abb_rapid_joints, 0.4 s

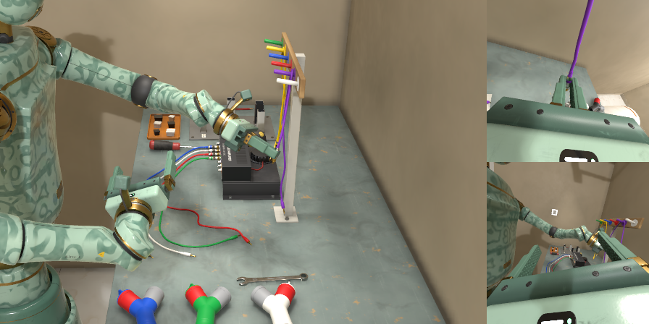R joints 65 84 -80 108 -8 81 -165, 389 -257 1136, 7 96 26, 91 -17 39, 110. L joints 70 13 -65 84 31 -53 -97, 674 -48 1061, 82 -47 -34, -34 -86 37, 10. Torso joints 332. Base. Camera 506 -1424 1759, 6 88 -46, 100 -5 3
T_ROB_R: MoveAbsJ [65.4,84.1,-80.1,108.4,-7.7,81.0,-165.1], vmax, fine, tool0;
T_ROB_R: g_MoveTo 110.0;
T_ROB_L: MoveAbsJ [69.9,13.2,-65.3,83.7,31.1,-52.7,-97.4], vmax, fine, tool0;
T_ROB_L: g_MoveTo 9.8;
Set_torso [331.8];
Set_base [0.0,0.0,0.0];

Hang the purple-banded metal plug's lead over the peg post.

T_ROB_R: MoveAbsJ [65.4,84.0,-80.1,108.4,-7.7,81.0,-165.2], vmax, fine, tool0;
T_ROB_L: MoveAbsJ [63.0,15.3,-68.5,79.0,20.1,-40.1,-98.6], vmax, fine, tool0;
T_ROB_L: g_MoveTo 0.0;
Set_base [-0.3,0.0,0.0];
